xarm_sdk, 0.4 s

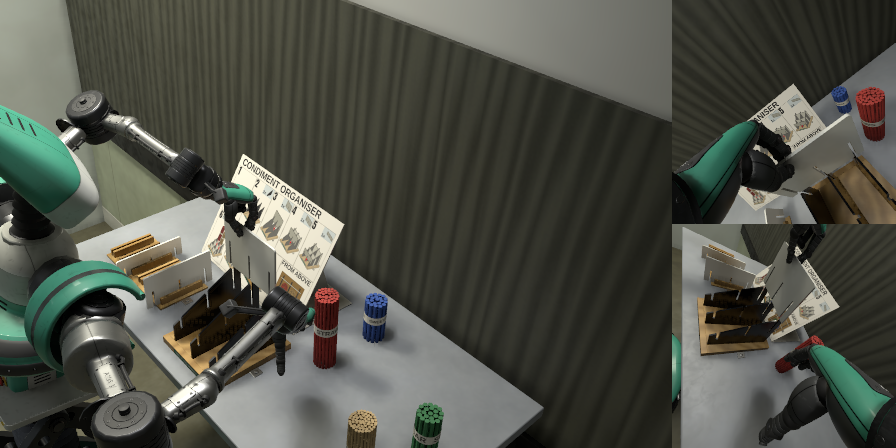R 363 -345 206, 1 0 -100, 71 71 1, 96, tips 15 -12 123, 21 106 124, 4 106 125, -13 107 122, -28 104 102. L 464 -62 288, 6 -3 -100, -100 4 -6, 0, tips 16 -39 124, 24 -54 125, 7 -53 125, -10 -40 60, -20 -38 54. Base. Camera -255 -1146 1194, 56 61 -56, 75 -66 4
right.set_servo_cartesian([362.6, -345.4, 206.3, 179.5, 0.2, 135.1])
right.set_gripper_position(850)
right.move_thumb(15.0, -12.1, 123.1)
right.move_index(21.1, 105.7, 124.2)
right.move_middle(4.0, 106.3, 125.3)
right.move_ring(-12.5, 106.7, 121.6)
right.move_little(-28.1, 104.4, 102.2)
left.set_servo_cartesian([464.1, -62.3, 287.8, -176.6, -1.4, -92.6])
left.set_gripper_position(0)
left.move_thumb(15.9, -38.9, 124.0)
left.move_index(24.0, -53.8, 125.1)
left.move_middle(7.4, -52.9, 125.4)
left.move_ring(-10.1, -40.1, 60.3)
left.move_little(-20.5, -38.0, 54.2)
base.move(0.0, 0.0, 0.0)

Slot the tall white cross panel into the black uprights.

right.set_servo_cartesian([362.5, -345.2, 206.1, 179.5, 0.2, 135.1])
right.move_thumb(14.9, -12.0, 123.1)
right.move_ring(-12.6, 106.7, 121.6)
left.set_servo_cartesian([463.8, -62.0, 259.6, -176.6, -1.2, -92.9])
left.set_gripper_position(1)
left.move_thumb(18.1, -61.6, 114.1)
left.move_index(21.3, -44.5, 121.0)
left.move_middle(5.7, -42.8, 120.3)
left.move_ring(-10.4, -40.3, 60.1)
left.move_little(-19.8, -37.8, 54.1)
